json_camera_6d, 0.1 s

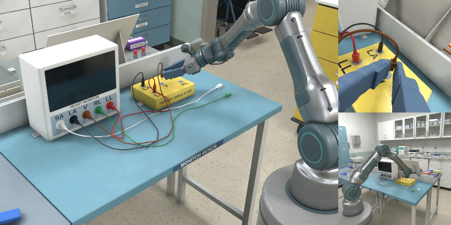R -15 -154 1669, -85 32 42, 20 -54 82, 10. Base. Camera 805, 3 -86 -50
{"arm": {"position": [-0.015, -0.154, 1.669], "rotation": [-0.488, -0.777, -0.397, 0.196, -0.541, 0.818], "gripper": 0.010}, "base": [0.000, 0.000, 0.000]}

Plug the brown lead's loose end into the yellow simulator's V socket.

{"arm": {"position": [-0.016, -0.149, 1.673], "rotation": [-0.489, -0.777, -0.396, 0.196, -0.540, 0.819], "gripper": 0.000}, "base": [0.000, 0.000, 0.000]}
